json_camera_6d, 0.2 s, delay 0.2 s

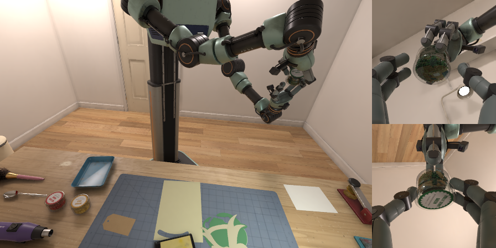R 368 -162 572, 48 25 84, -42 -78 47, 44, tips 0 -31 145, 12 29 146, -12 32 146. L 370 -150 596, -12 -44 -89, -91 41 -8, 68, tips 0 43 146, 12 -43 147, -12 -41 147. Camera 542, 4 -86 -51
{"right": {"position": [0.368, -0.162, 0.572], "rotation": [-0.769, 0.580, 0.269, -0.421, -0.776, 0.469], "gripper": 0.044, "thumb": [0.000, -0.031, 0.145], "index": [0.012, 0.029, 0.146], "middle": [-0.012, 0.032, 0.146]}, "left": {"position": [0.370, -0.150, 0.596], "rotation": [-0.399, -0.800, 0.449, -0.910, 0.407, -0.083], "gripper": 0.068, "thumb": [0.000, 0.043, 0.146], "index": [0.012, -0.043, 0.147], "middle": [-0.012, -0.041, 0.147]}}

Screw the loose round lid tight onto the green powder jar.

{"right": {"position": [0.368, -0.162, 0.571], "rotation": [-0.770, 0.579, 0.269, -0.420, -0.777, 0.469], "gripper": 0.030, "thumb": [0.000, -0.015, 0.141], "index": [0.012, 0.019, 0.144], "middle": [-0.012, 0.018, 0.143]}, "left": {"position": [0.370, -0.151, 0.596], "rotation": [-0.399, -0.799, 0.449, -0.909, 0.407, -0.083], "gripper": 0.068, "thumb": [0.000, 0.044, 0.146], "index": [0.012, -0.043, 0.147], "middle": [-0.012, -0.042, 0.147]}}
